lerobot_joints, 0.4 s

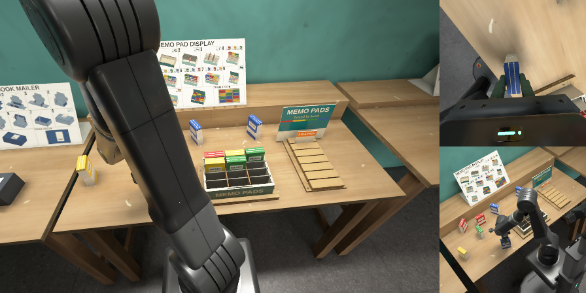R joints -40 26 116 0 39 -23, 351 162 107, 0 -1 -100, 90 -44 0, 30. Torso joints 473. Base. Head -6 44. Camera -88 -8 698, 71 -8 -70, -11 -99 0
{"j1.pos": -40.5, "j2.pos": 25.6, "j3.pos": 115.8, "j4.pos": -0.4, "j5.pos": 38.7, "j6.pos": -22.9, "grip.pos": 27, "t1.pos": 472.8, "forward.pos": 0.0, "left.pos": 0.0, "turn_left.pos": 0.0, "pan.pos": -6.3, "tilt.pos": 44.2}

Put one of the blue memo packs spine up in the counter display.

{"j1.pos": -35.3, "j2.pos": 17.2, "j3.pos": 113.8, "j4.pos": -0.4, "j5.pos": 49.2, "j6.pos": -30.6, "grip.pos": 22, "t1.pos": 472.9, "forward.pos": -0.1, "left.pos": -0.1, "turn_left.pos": 0.0, "pan.pos": -6.2, "tilt.pos": 44.2}
